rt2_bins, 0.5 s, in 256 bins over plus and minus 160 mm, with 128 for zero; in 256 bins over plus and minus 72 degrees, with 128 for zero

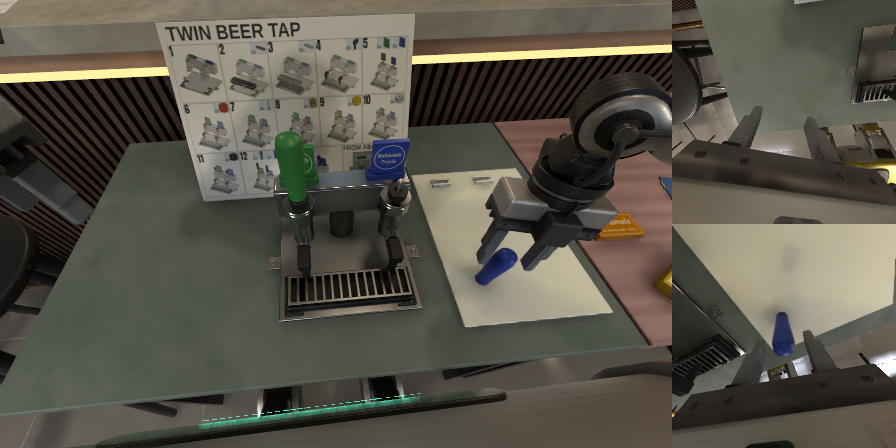R 269 -274 80, -16 4 -99, -27 -96 0, 53. L 321 274 210, 0 0 -100, -34 -94 0, 59. Base. Head -6 55. Camera 112 -8 430, 57 -6 -82, -10 -99 0

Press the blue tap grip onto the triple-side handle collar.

0 128 128 123 128 128 128 195 128 128 128 128 128 128 117 128 128 128 128 128
